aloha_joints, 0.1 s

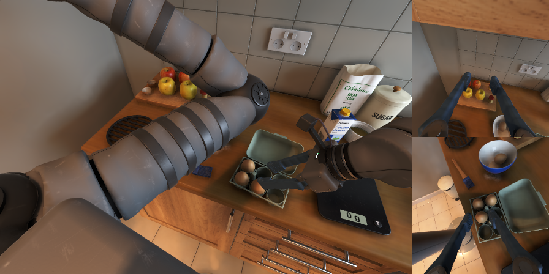R joints 71 39 -70 131 -124 82 -16, 392 13 1008, 9 57 -81, 99 -16 0, 41. L joints 85 -24 41 135 76 149 -125, 500 417 1326, 90 25 -34, 24 -97 -7, 50. Camera 90 37 1426, 60 32 -73, 47 -88 0
[1.477, -0.410, 0.717, 2.359, 1.331, 2.602, -2.174, 0.40, 1.244, 0.689, -1.230, 2.287, -2.169, 1.439, -0.282, 0.33]

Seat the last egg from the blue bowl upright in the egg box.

[1.162, -0.361, 0.415, 2.408, 1.508, 2.595, -1.829, 0.40, 1.250, 0.688, -1.225, 2.285, -2.160, 1.443, -0.284, 0.33]
